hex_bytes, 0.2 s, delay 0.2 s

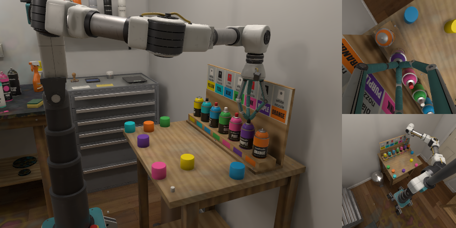R 294 345 957, 0 100 0, -80 0 61, 2, tips 0 -9 197, 5 3 198, -6 3 198. Base. Camera 1364, 0 33 94, 100 -1 0

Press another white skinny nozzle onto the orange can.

800800800800800800DB9800800800800800800800800800800800800
